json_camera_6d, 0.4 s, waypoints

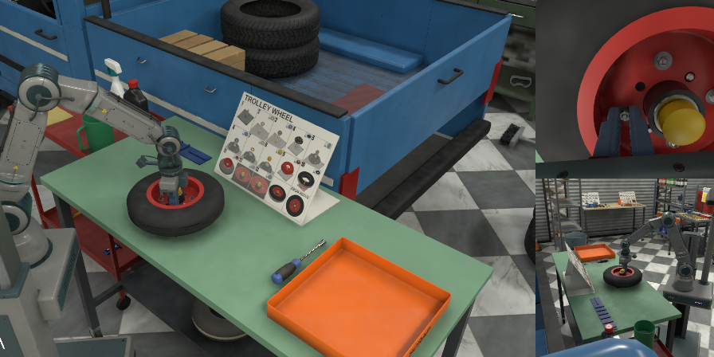R -282 80 1610, -1 82 57, 7 -57 82, 9. Base. Camera 1939, 1 -82 -57
{"arm": {"position": [-0.282, 0.080, 1.610], "rotation": [-0.997, -0.051, 0.053, 0.073, -0.567, 0.820], "gripper": 0.009}, "base": [0.000, 0.000, 0.000]}

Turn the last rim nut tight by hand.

{"arm": {"position": [-0.283, 0.080, 1.610], "rotation": [-0.497, -0.500, 0.710, 0.868, -0.273, 0.415], "gripper": 0.000}, "base": [0.000, 0.000, 0.000]}
